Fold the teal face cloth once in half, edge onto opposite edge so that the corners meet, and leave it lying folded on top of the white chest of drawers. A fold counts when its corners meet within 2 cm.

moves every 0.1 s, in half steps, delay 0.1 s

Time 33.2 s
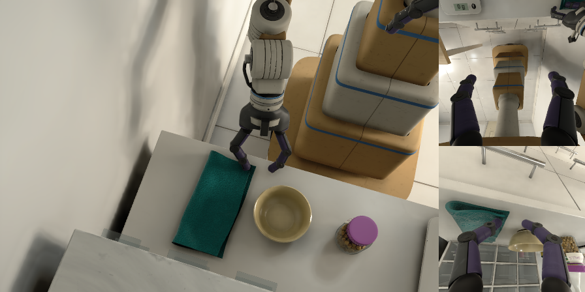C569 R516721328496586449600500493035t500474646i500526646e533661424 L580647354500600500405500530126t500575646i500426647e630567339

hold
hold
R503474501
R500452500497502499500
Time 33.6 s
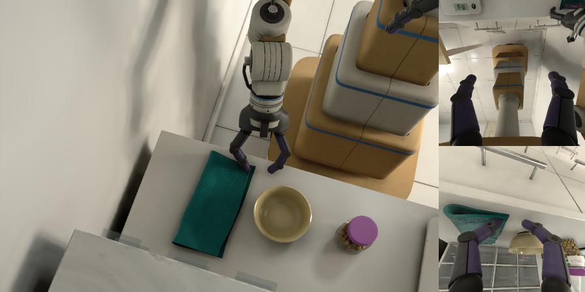C569 R516720328496586449600500493035t500474646i500526646e533661424 L580647353500600500405500530126t500575646i500426647e630567339

R491442500496504500500
R481440499496508500500
R469440495494512501500
R461440492492516502500
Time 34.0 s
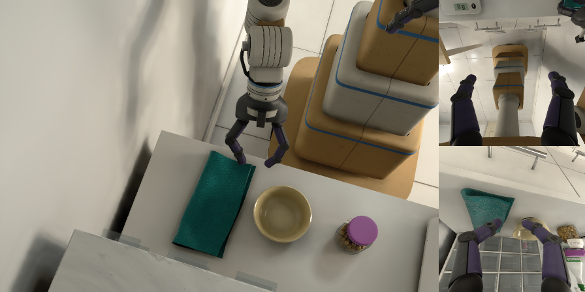C569 R512708328493584446599500487035t500474646i500526646e534661424 L580647354500600500405500530126t500575646i500426647e630567339

R459444493490516503500e502498492
R460448495489516501500e502498492
R475464496492512502500e497500495
R487478498e494500497
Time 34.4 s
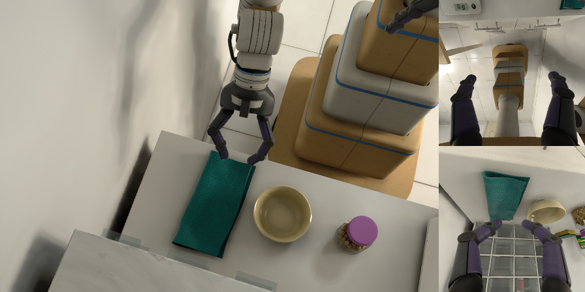C569 R504699326486580442597500477035t500474646i500526646e534661423 L580648353500600500405500530126t500575646i500426647e630567339

R498490501498502501500e495500496
hold
hold
R503496501
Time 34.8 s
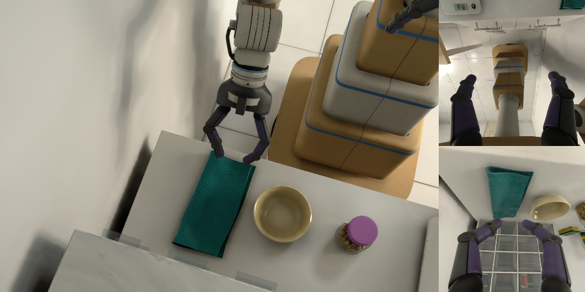C569 R503698326485580442597500476035t500474646i500526646e534661423 L580647353500600500405500530126t500575646i500426647e630567339

hold
hold
hold
hold
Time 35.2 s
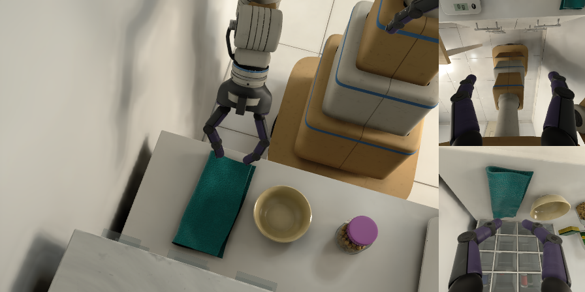C569 R503698326485580442597500476035t500474646i500526646e534661423 L580647353500600500405500530126t500575646i500426647e630567339

hold
hold
hold
hold
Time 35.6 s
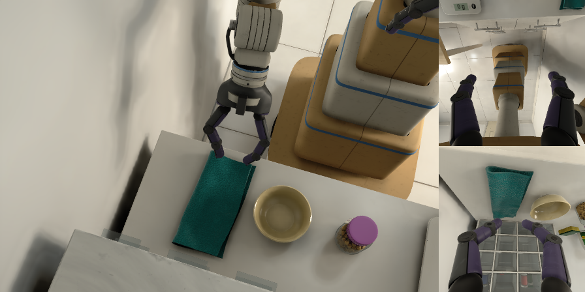C569 R503698326485580442597500476035t500474646i500526646e534661423 L580647353500600500405500530126t500575646i500426647e630567339

done
